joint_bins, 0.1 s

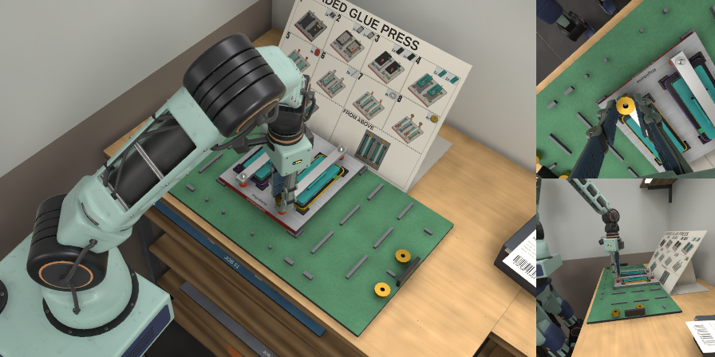R joints 53 38 48 119 -42 42 -128, 435 -100 81, 0 0 -100, 50 87 0, 28. Torso joints 410. Base. Camera -250 -516 1137, 52 34 -78, 56 -83 1

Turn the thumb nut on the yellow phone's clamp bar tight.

120 124 117 128 138 124 165 38 128 128 128 128
